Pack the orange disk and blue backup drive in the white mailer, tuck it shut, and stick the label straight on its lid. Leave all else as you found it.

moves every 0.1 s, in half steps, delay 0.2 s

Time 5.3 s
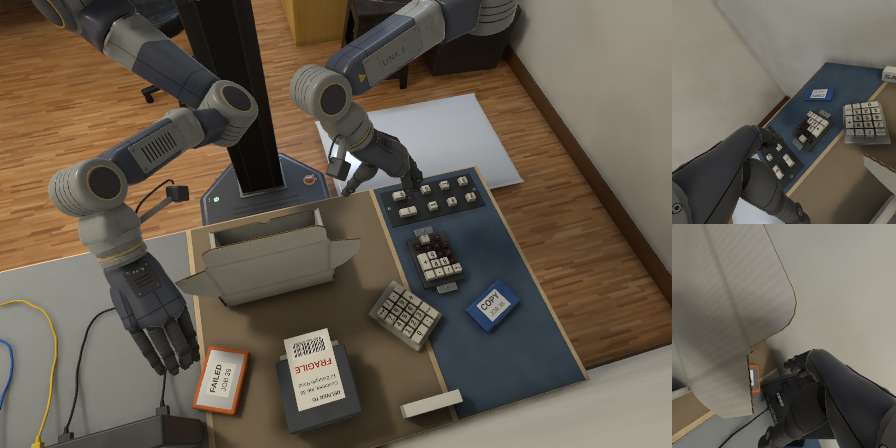C562 R443654285487593467573486433096t515490624i521604625m504604625r487605622l472603603e454641381 L525654347495600495400495502096t515512623i521394624m504394625r487393622l472396602e560591397

R524538474492466507500
R522544478492466507500e479508479
R521548479491466509500e480506481
R520552483491466509500
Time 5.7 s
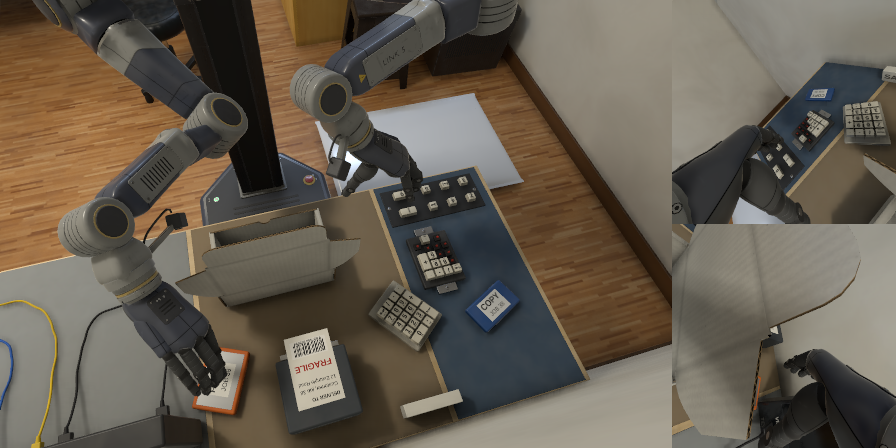C562 R450662277490591459588490455096t515490624i521604625m504604625r487605622l472603603e449643376 L525654347495600495400495502096t515512623i521394624m504394625r487393622l472396602e560591397

R517550488494468508500
R513540491495476506500
R508528493496484503500
R503514499497492501500
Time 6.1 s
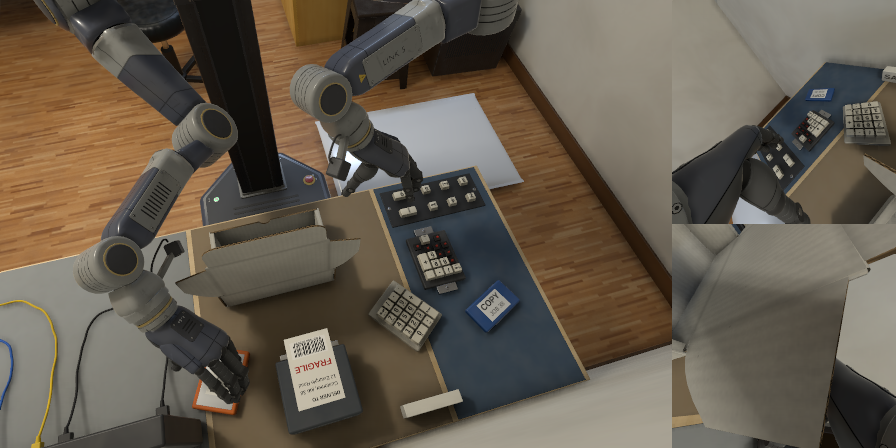C562 R455673273495588452598494479096t515490624i521604625m504604625r487605622l472603603e444645372 L525654347495600495400495502096t515512623i521394624m504394625r487393622l472396602e560591397

hold
R498498504500500500500
hold
R497502501
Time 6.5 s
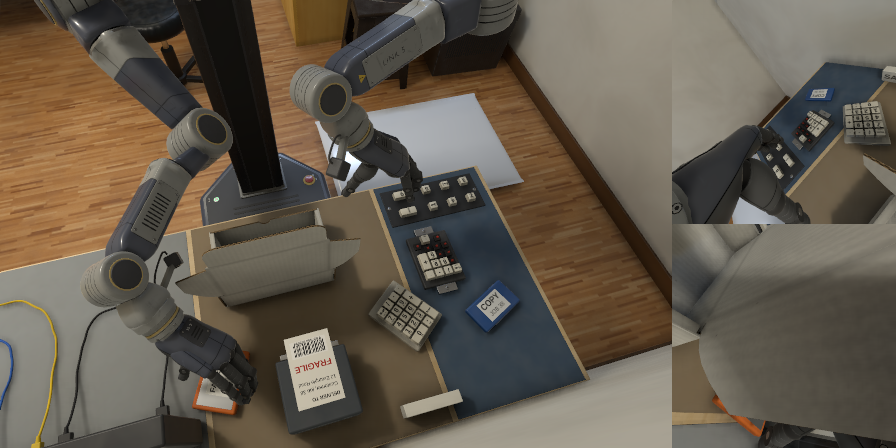C562 R456677272497587450599496487096t515490624i521604625m504604625r487605622l472603603e442646371 L525654347495600495400495502096t515512623i521394624m504394625r487393622l472396602e560591397

R496518504
R494536508
R495544506
R496540503e496508503
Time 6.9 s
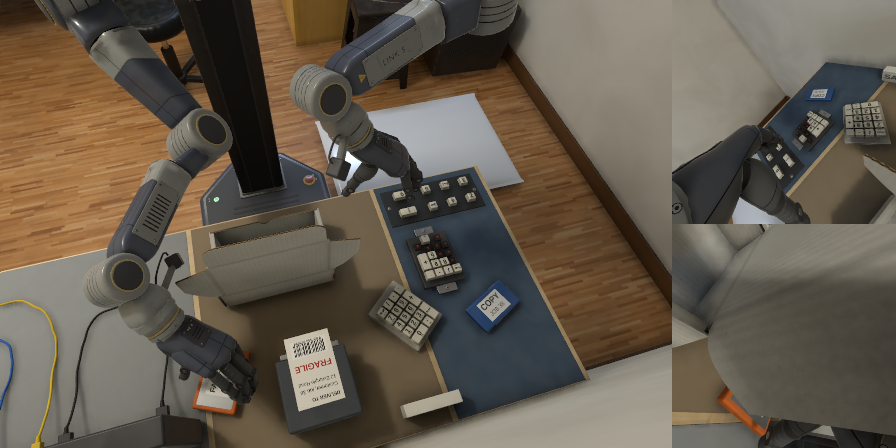C562 R456680272497587450599496487096t515490624i521604625m504604625r487605622l472603603e442646371 L525654347495600495400495502096t515512623i521394624m504394625r487393622l472396602e560591397

R496536500
R500528500
R499516502
hold
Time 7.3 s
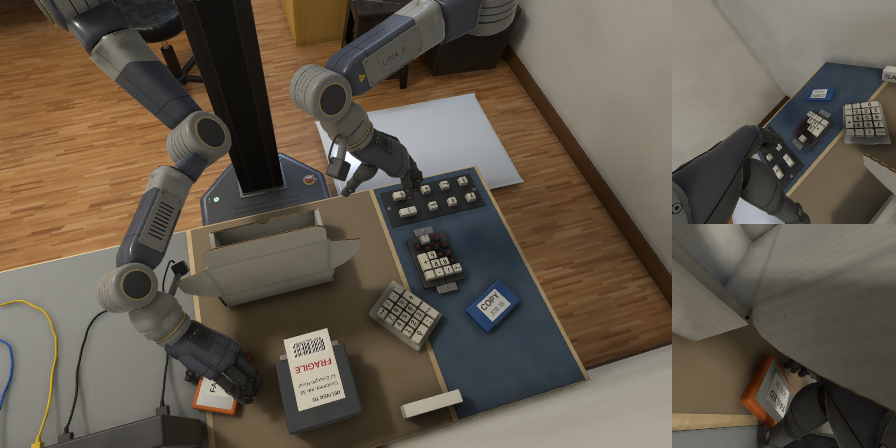C562 R455689272497587450599496487096t515490624i521604625m504604625r487605622l472603603e441649373 L525654347495600495400495502096t515512623i521394624m504394625r487393622l472396602e560591397

R497504501
hold
Rt502508502i500496501m500496500r500496500l500499501
R497500501t502515501i500488500m500488500r500488500l500493504
R496498500m500488500r500488500l501492504
Rt502513500i501489500m500488500r500488500l501490504
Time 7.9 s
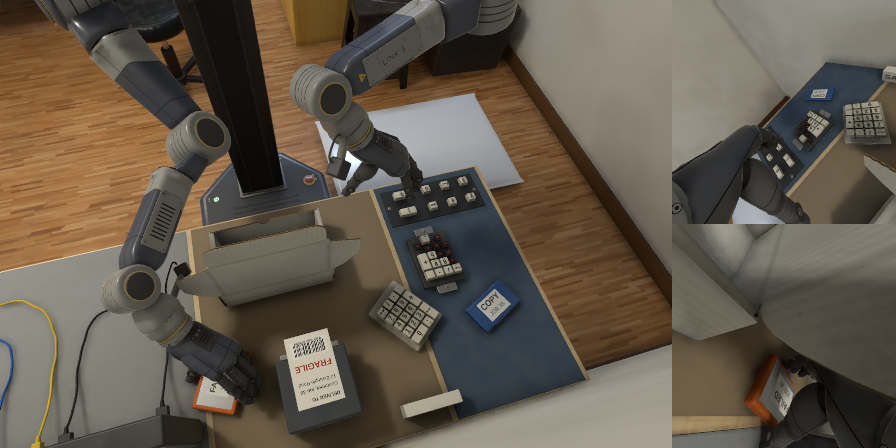C562 R455690272497587450599496486096t513489623i521604625m504604625r488604622l472603603e440650373 L525654347495600495400495502096t515512623i521394624m504394625r487393622l472396602e560591397

Rt502508500i501494500m500494500r500494500l500491503
R498502504t502518501i500490501m500495500r500494500
R498502504t503533497i500482500m500492499
Rt504545492i500476499m500487498
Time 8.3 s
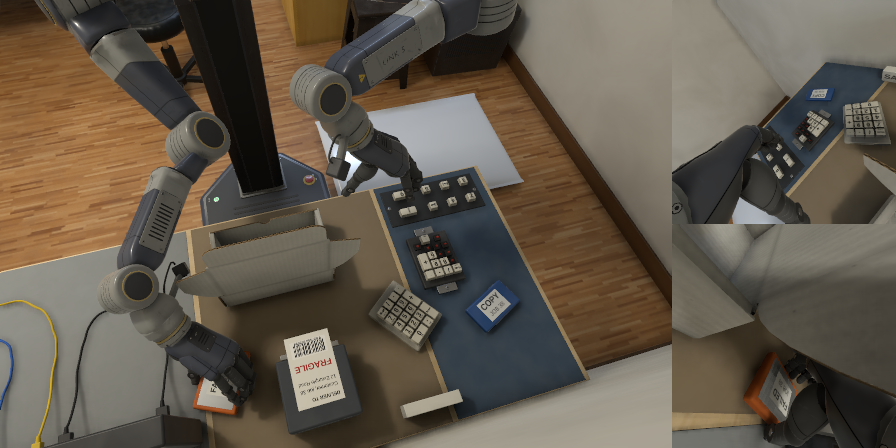C562 R455689272497587450599496486075t513502624i521593625m504591625r488589622l473590609e440650373 L525654347495600495400495502096t515512623i521394624m504394625r487393622l472396602e560591397

Rt505543492
Rt505544491i500474498m500483498r500497500l499501499
Rt505543491l500501499
R498498504t505541492l500501499
R490482506500498500500t505540492i500475498m500484498l499503498
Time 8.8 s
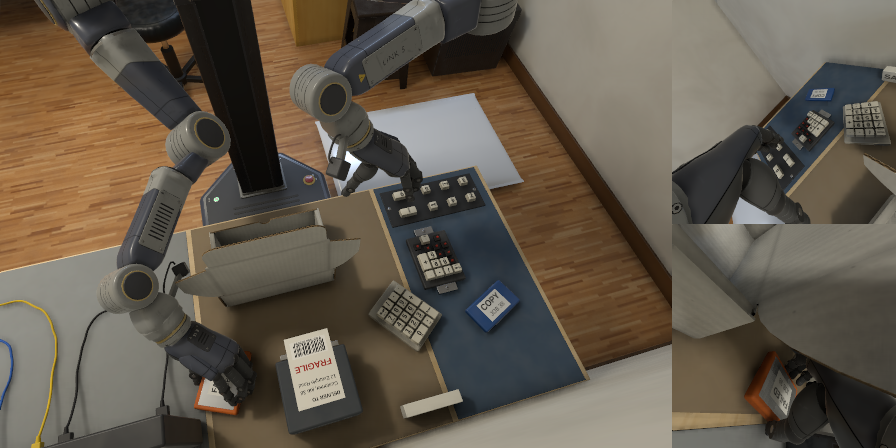C562 R455689272497587450599496486070t513506625i521591625m504591625r488585622l473583611e440650373 L525654347495600495400495502096t515512623i521394624m504394625r487393622l472396602e560591397

R477462511500496500500t505538493i500476498l499504498
R447450521500490500500t503537493m500485498l499504498
R421450532500486500500t502536494i500477499l499504498e484498483
R411452540500484500500t501535494i500478499m500486499l499503498e481498479
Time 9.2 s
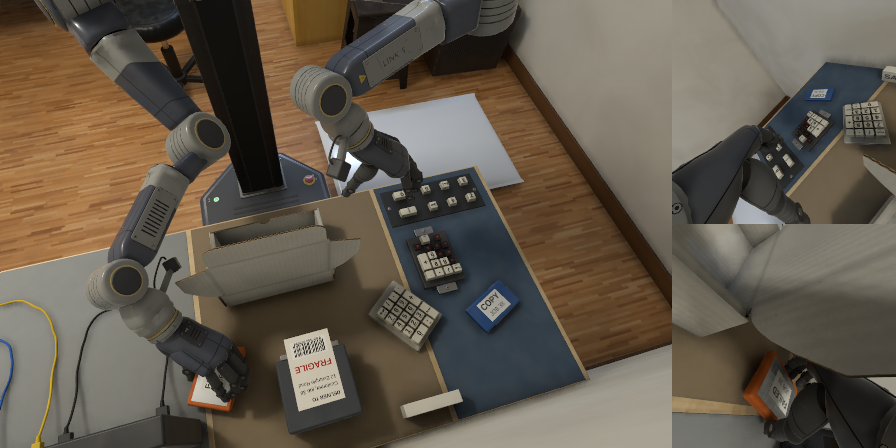C562 R452684274498587450599496489070t515506625i521591625m504591625r488583622l473582611e440650373 L525654347495600495400495502096t515512623i521394624m504394625r487393622l472396602e560591397

R410452547501482498500t501534495l499503498e478498478
R415452554501482498500i499479499l499503498e476500477
R422452562502484501500l499504498e478500480
R433452572502484501500l499504498e482502487
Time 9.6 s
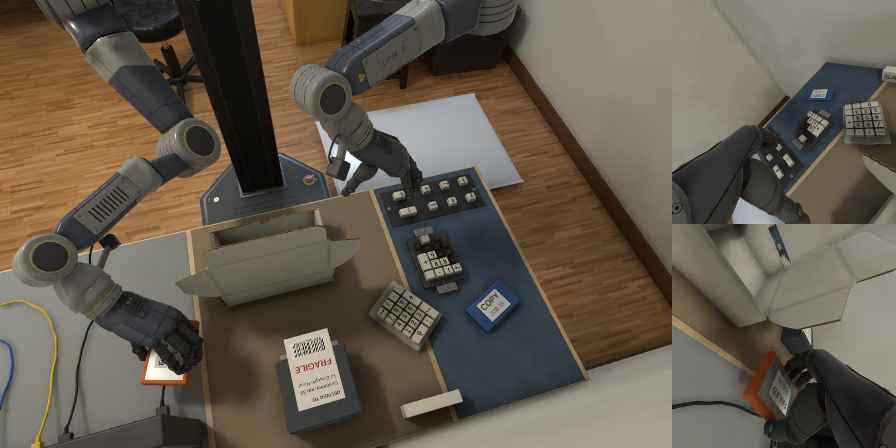C562 R433674283505586450600495502070t515506625i521591625m504591625r488583622l473582611e436650369 L525654347495600495400495502096t515512623i521394624m504394625r487393622l472396602e560591397

R443452574500486500500e458526499
R463464560499492502500e411564516
R488484546502494501500e399572528
R502494541504494497500t500535494l499503498e424550527
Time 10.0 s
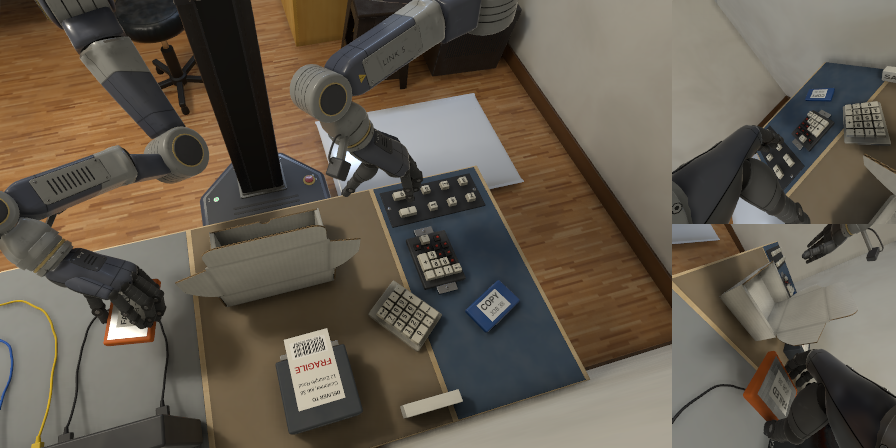C562 R420663297509586450599496512070t515506625i520591625m504591625r488583622l473582611e430653367 L525654347495600495400495502096t515512623i521394624m504394625r487393622l472396602e560591397

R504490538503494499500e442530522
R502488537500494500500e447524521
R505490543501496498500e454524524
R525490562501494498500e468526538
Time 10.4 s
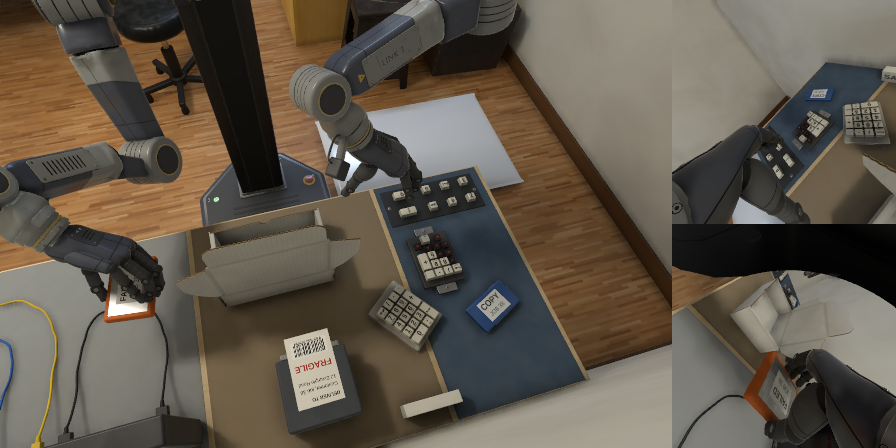C562 R420661305511587451599497516070t514506624i520591625m504591625r488583622l473582611e413664373 L525654347495600495400495502096t515512623i521394624m504394625r487393622l472396602e560591397

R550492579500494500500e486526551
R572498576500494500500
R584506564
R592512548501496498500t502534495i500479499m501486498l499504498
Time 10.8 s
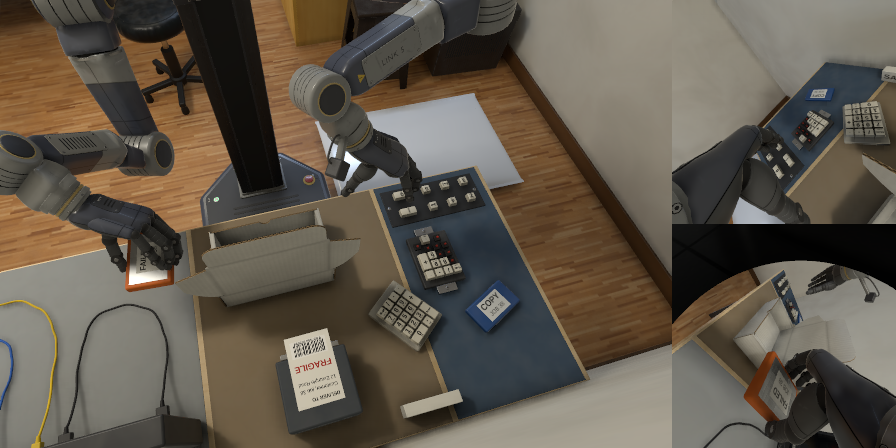C562 R427660319513587452598496520070t513506624i520591625m504591625r488583622l473582611e406670382 L524654347495600495400495502096t515512623i521394624m504394625r487393622l472396602e560591397

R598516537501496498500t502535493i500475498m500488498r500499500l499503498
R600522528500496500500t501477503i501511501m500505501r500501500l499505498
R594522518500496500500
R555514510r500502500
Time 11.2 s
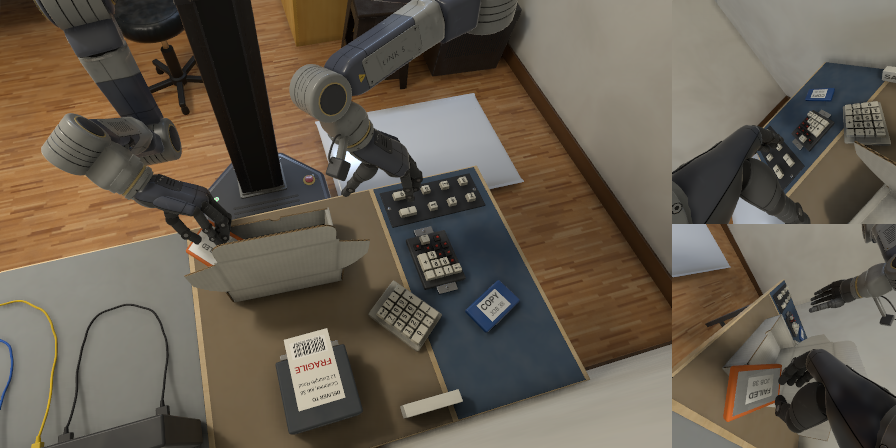C562 R448663329515587453597496523019t515539619i520569624m504577624r488583622l473582611e407674393 L525654347495600495400495502096t515512623i521394624m504394625r487393622l472396602e560591397

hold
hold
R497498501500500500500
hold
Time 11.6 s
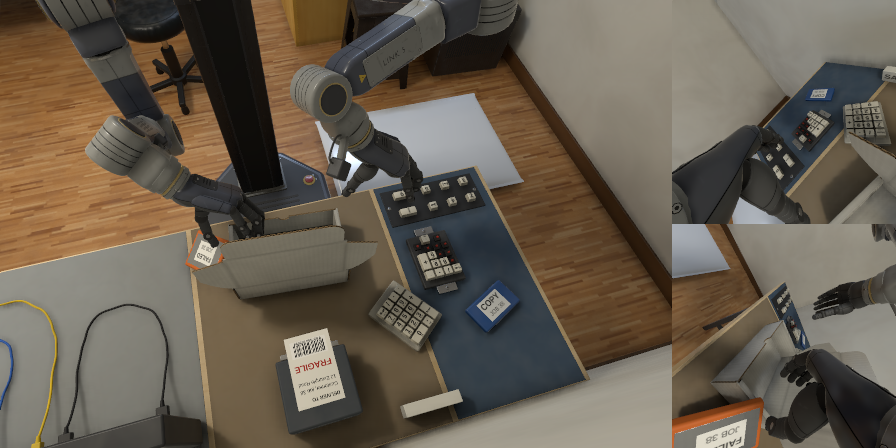C562 R459665331515587453597496524059t515510624i521584626m504584625r488585622l473583611e408674395 L525654347495600495400495502096t515512623i521394624m504394625r487393622l472396602e560591397

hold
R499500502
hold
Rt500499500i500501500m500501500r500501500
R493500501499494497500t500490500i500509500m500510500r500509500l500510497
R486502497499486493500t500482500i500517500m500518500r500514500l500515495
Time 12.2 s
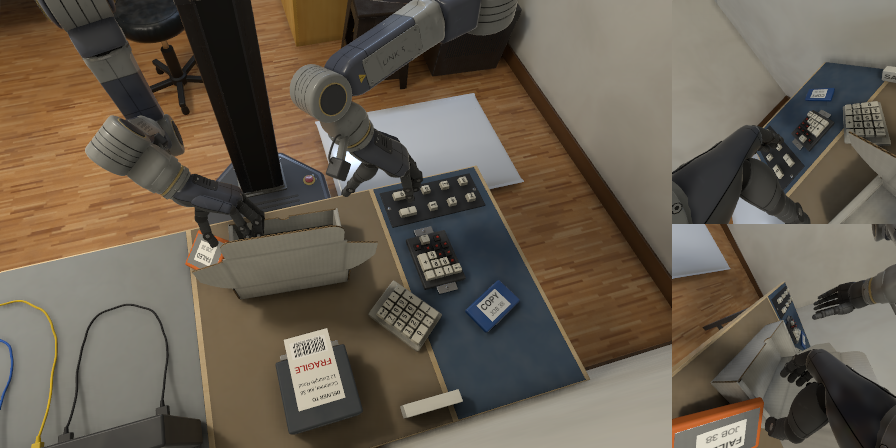C562 R459665331515587453597496524060t515510624i521584626m504584625r488585622l473583611e408674395 L525654347495600495400495502096t515512623i521394624m504394625r487393622l472396602e560591397

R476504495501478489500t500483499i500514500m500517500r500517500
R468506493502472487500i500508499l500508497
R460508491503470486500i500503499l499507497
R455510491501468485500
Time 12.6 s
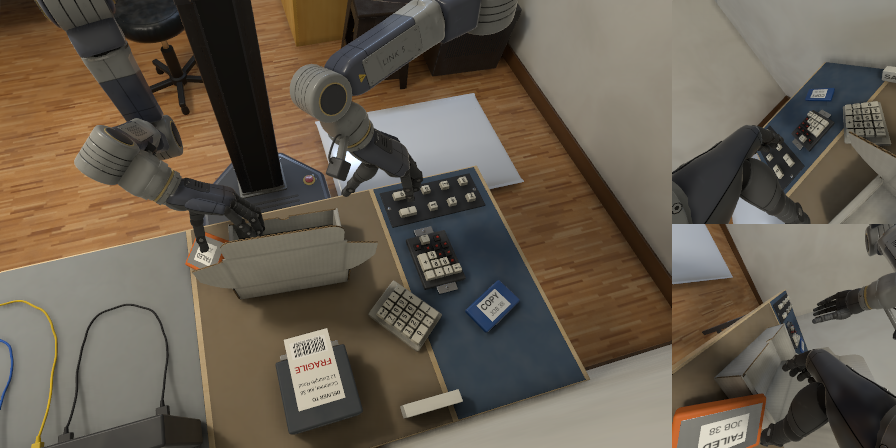C562 R456666331524586455594492534091t515494625i521600626m504600626r488598622l473596607e407674394 L525654347495600495400495502096t515512623i521394624m504394625r487393622l472396602e560591397

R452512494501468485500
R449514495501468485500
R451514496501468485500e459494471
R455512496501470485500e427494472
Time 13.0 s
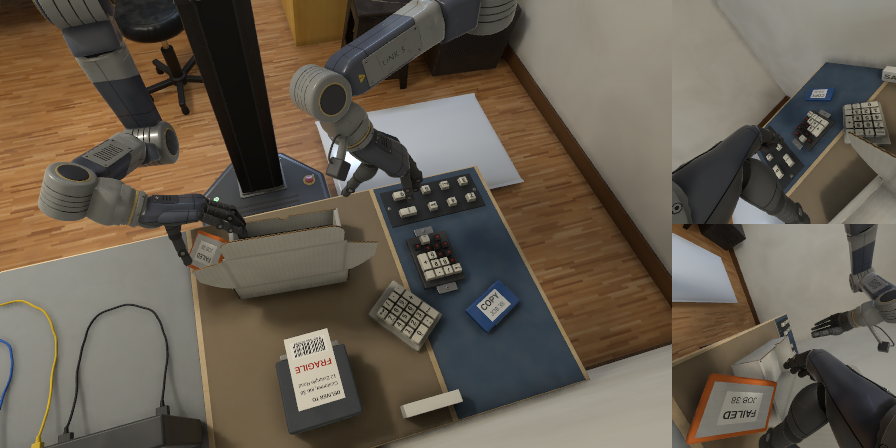C562 R448668329543583464581481555096t515491623i521603625m504603625r488604622l473601604e406673390 L525654347495600495400495502096t515512623i521394624m504394625r487393622l472396602e560591397

R459514497502472487500e417490474
R465514498502470487500e419484473
R473514500503468486500e425478472
R482512500503468486500e436472468
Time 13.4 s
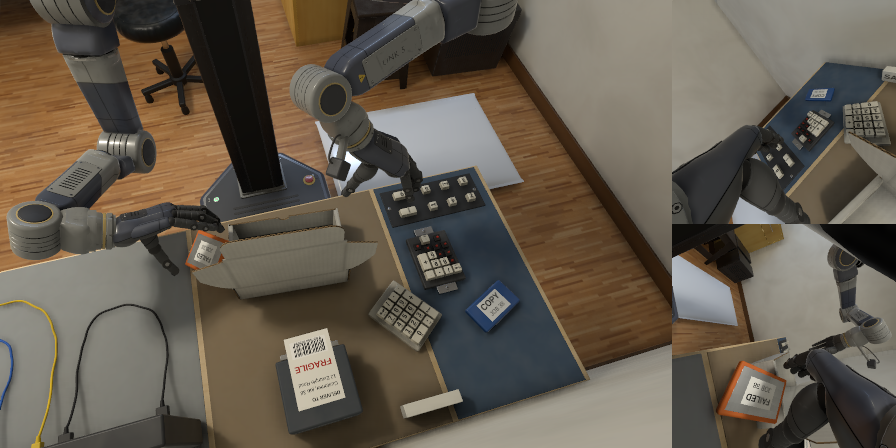C562 R439671328560577477564472572096t515491623i521603625m504603625r488604622l473601604e393672384 L525654347495600495400495502096t515512623i521394624m504394625r487393622l472396602e560591397

R491514500501470485500e448470465
R503518499501472485500e464470464
R515522501501478489500e478476469
R525528504e488486483
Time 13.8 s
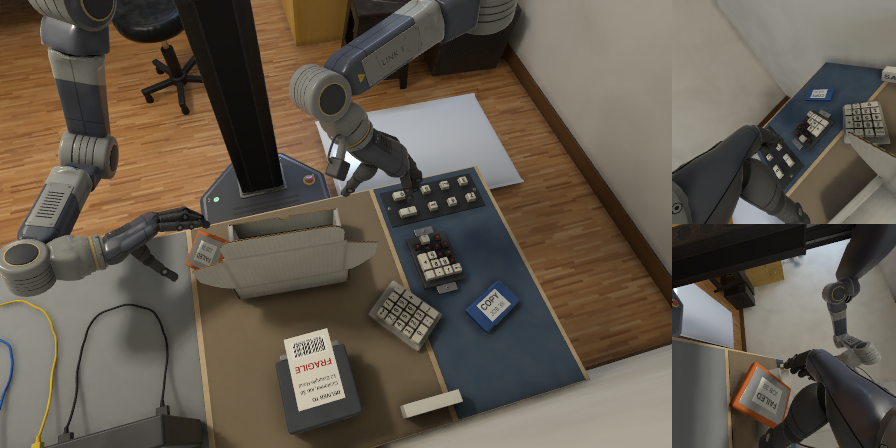C562 R435674329572569494541465584096t515491623i521603625m504603625r488604622l473601604e379666378 L525654347495600495400495502096t515512623i521394624m504394625r487393622l472396602e560591397

R527530504e492494494
R524526505500500500500e491494496
R516518504e492494494
R508506502
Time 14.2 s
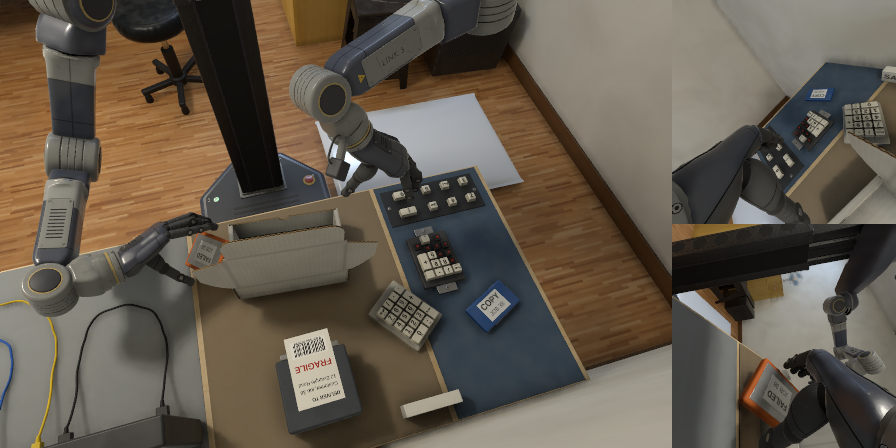C562 R440680329575566502531463588096t515491623i521603625m504603625r488604622l473601604e375663374 L525654347495600495400495502096t515512623i521394624m504394625r487393622l472396602e560591397

R501500503
hold
hold
hold
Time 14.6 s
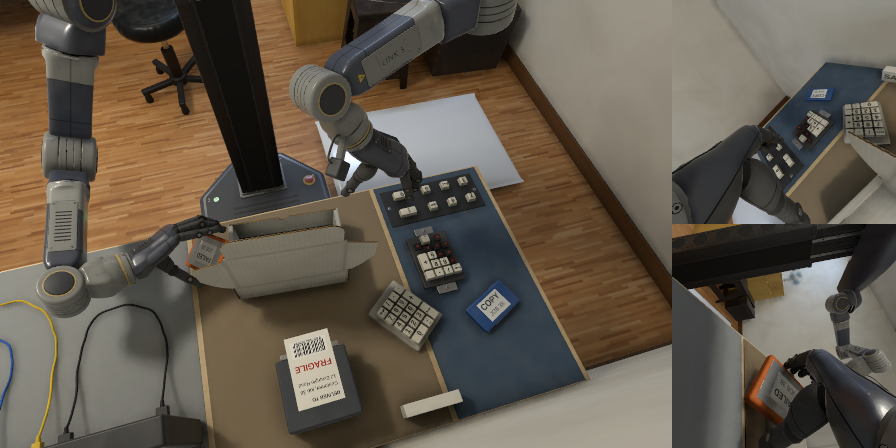C562 R442682329575566502530463588096t515491623i521603625m504603625r488604622l473601604e374662374 L525654347495600495400495502096t515512623i521394624m504394625r487393622l472396602e560591397

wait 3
Rt500511501i500491500m500493500r500493500l500494503
R501498503t500515501i500486500m500488500r500489500l500490505
Rt500514501m500488500r500489500l500490504
Rt500510500i500490500m500488500r500489500l500491503
Rt500499500i500501500m500495500r500496500l500495501
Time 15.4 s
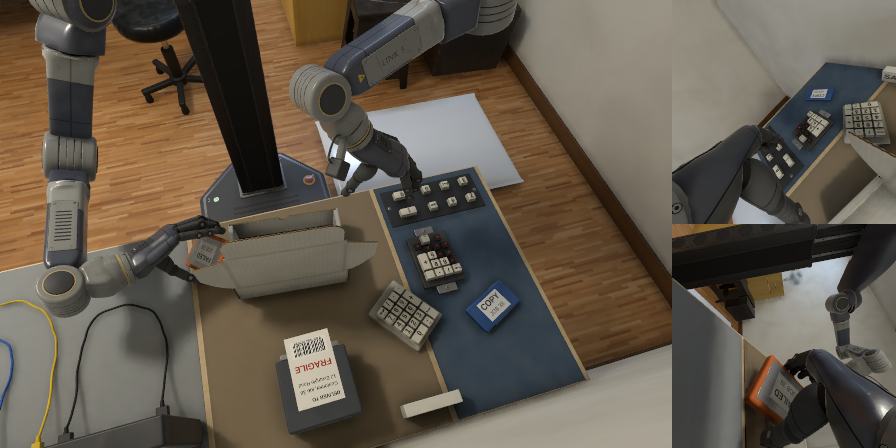C562 R442682329575566502530463588082t515499625i521594625m504597625r488598622l472596607e374663374 L525654347495600495400495502096t515512623i521394624m504394625r487393622l472396602e560591397

Rt500511500i500493501m500499500l500498500
Rt501525498i500488500m500497499r500499500
Rt502537495i499481499m500493499r500497500l500501500
Rt502534495
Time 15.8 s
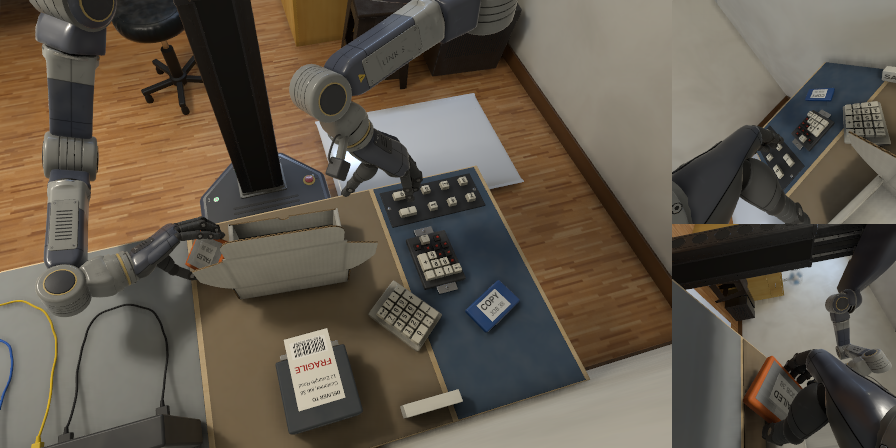C562 R442682330575566502530463588073t515502624i521591625m504590626r487590622l473587609e374663374 L525654347495600495400495502096t515512623i521394624m504394625r487393622l472396602e560591397

R501498503t502534495i499479499m500490499l500499500
Rt501533495
hold
Rr501495500
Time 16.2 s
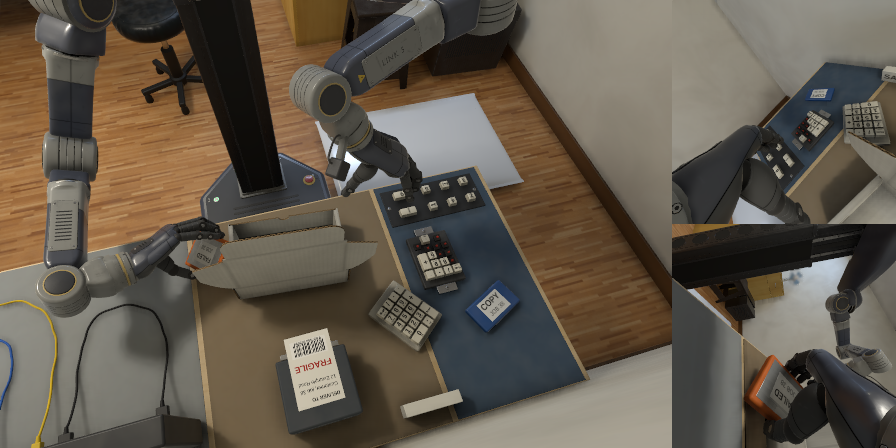C562 R442682329575566502531463588070t516506625i521591625m504591625r487591622l473587609e374663374 L525654347495600495400495502096t515512623i521394624m504394625r487393622l472396602e560591397

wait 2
R501478503499502502500
R503456504500506504500e486492497
R505444507503514508500e475490501
R514440512506522514500e480496508
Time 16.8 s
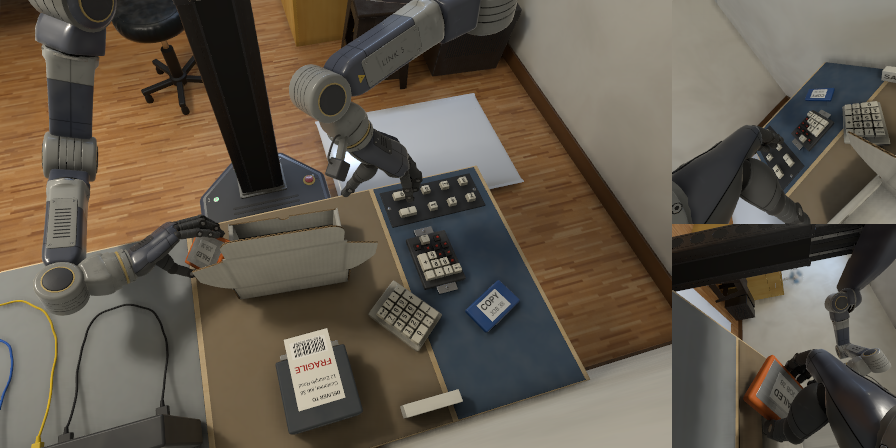C562 R443679329575567501532463587070t516506625i521591625m503591625r488591622l472587609e374663374 L525654347495600495400495502096t515512623i521394624m504394625r487393622l472396602e560591397

R526446515506526519500t499533495e494502508
R538456519506528519500e501504507
R545466518505528518500
R547472517505528518500
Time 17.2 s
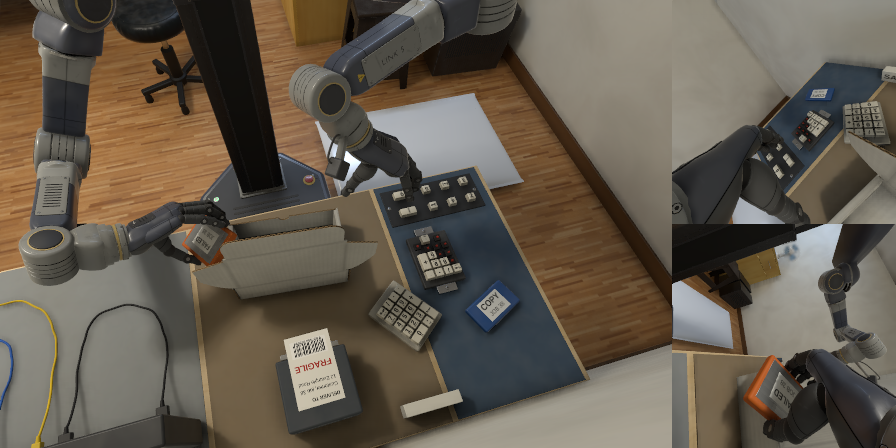C562 R447668331565575491551465579070t516506625i521591625m503591625r488591622l472587609e370662375 L524654347495600495400495502096t515512623i521394624m504394625r487393622l472396602e560591397

R552478517506528519500
R553484515506528519500e521502488
R554490513505528518500e521500484
R553496511505528518500
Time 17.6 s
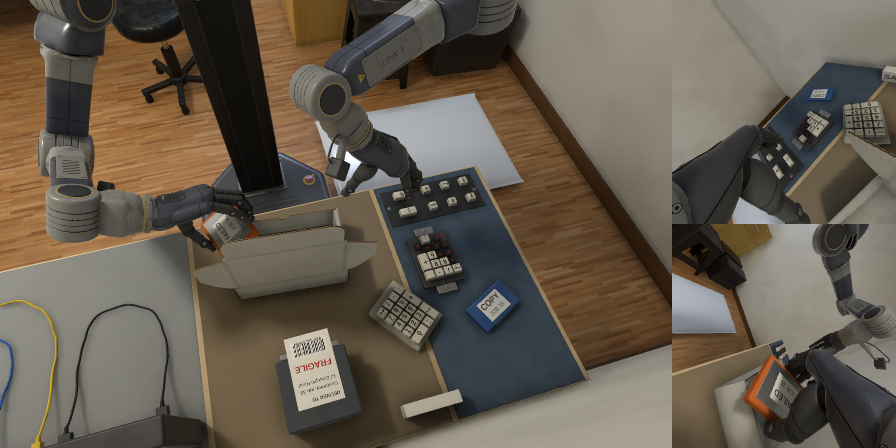C562 R457663334550585482571472564070t515506625i521591625m503591625r488591622l472587609e372662375 L525654347495600495400495502096t515512623i521394624m504394625r487393622l472396602e560591397

R552502508506528519500
R552506503507528517500
R551510501505528518500
R548512497505528518500
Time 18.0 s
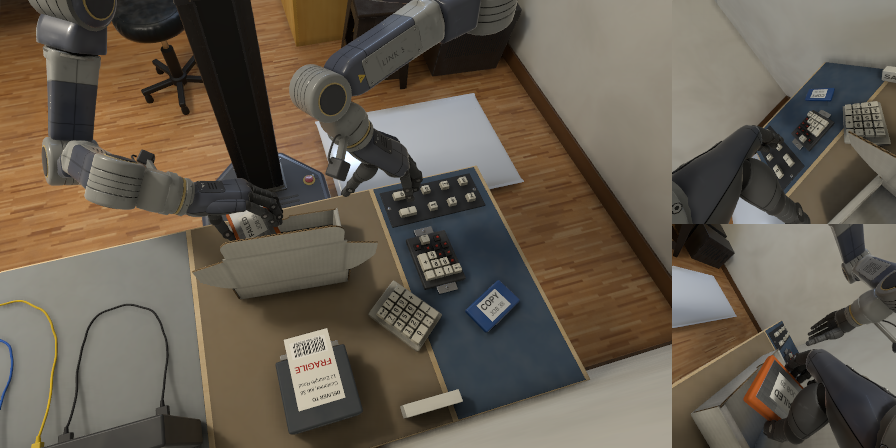C562 R468663336532592477587481546070t515506625i521591625m503591625r488591622l472587609e377661370 L525654347495600495400495502096t515512623i521394624m504394625r487393622l472396602e560591397

R545516495505528516500
R539518493505526516500
R530516493503520513500
R521510495500514509500
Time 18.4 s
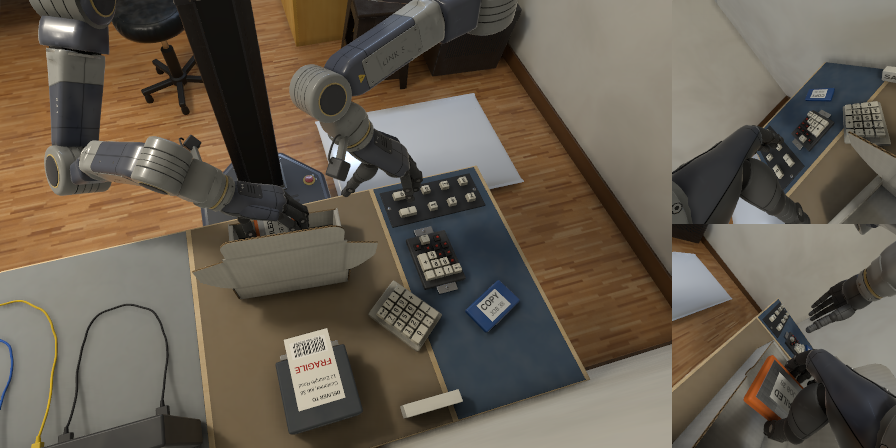C562 R479667335515596476596492526070t515506625i521591625m503591625r488591622l472587609e384657363 L525654347495600495400495502096t515512623i521394624m504394625r487393622l472396602e560591397

R508504497
R500500500500502500500
hold
hold
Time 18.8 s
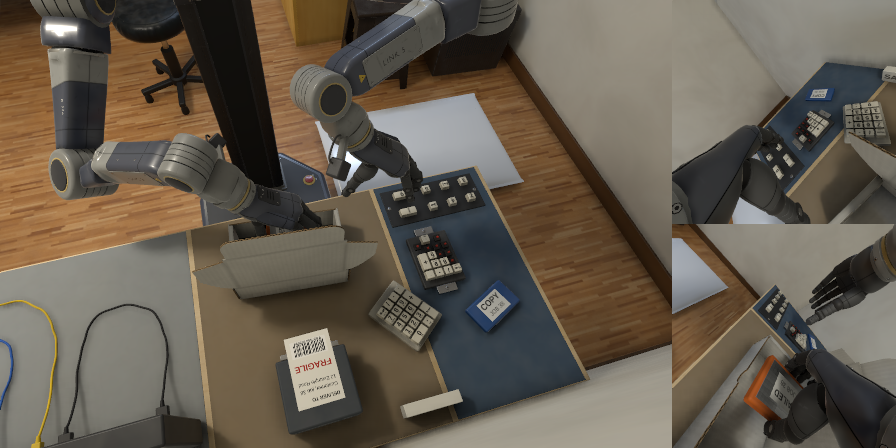C562 R482669333507597476598498517070t515506624i521591625m503591625r488591622l472587609e389655359 L525654347495600495400495502096t515512623i521394624m504394625r487393622l472396602e560591397

hold
R497518501
R498538499
R499550497e492514516
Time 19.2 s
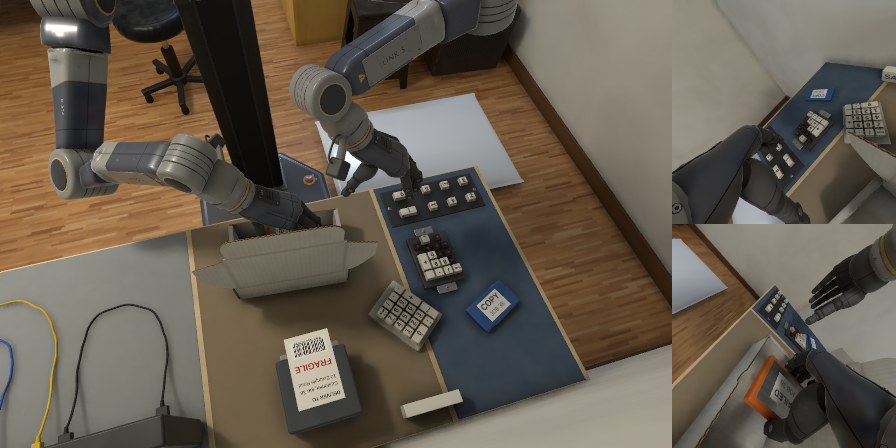C562 R482669333507597476598497517070t515506624i521591625m503591625r488591622l472587609e389655359 L525654347495600495400495502096t515512623i521394624m504394625r487393622l472396602e560591397

R497556496
R498552499
R498546499
R498534499
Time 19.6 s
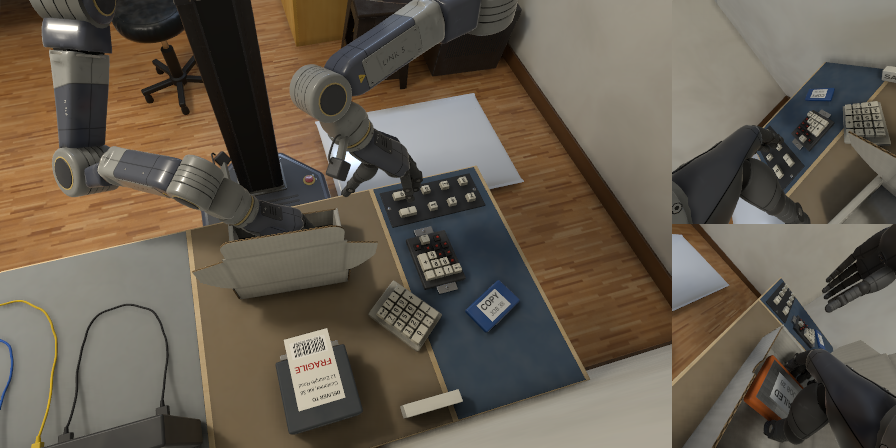C562 R482681332507597477598497517070t515506624i521591625m503591625r488591622l472587609e387659363 L525654347495600495400495502096t515512623i521394624m504394625r487393622l472396602e560591397

R499522502
R498510504
R499502502
hold
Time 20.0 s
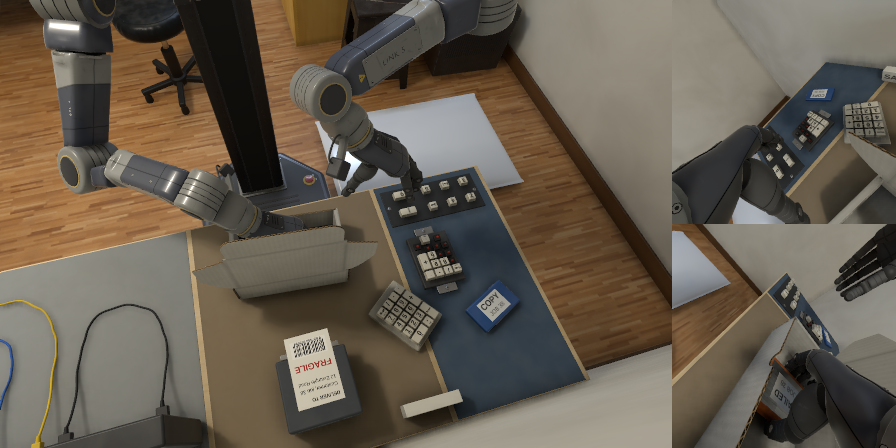C562 R482688332507597476598497517070t515506624i521591625m503591625r488591622l472587609e387662367 L525654347495600495400495502096t515512623i521394624m504394625r487393622l472396602e560591397

hold
R499498502i500480499m501490499r499495500
hold
hold
hold
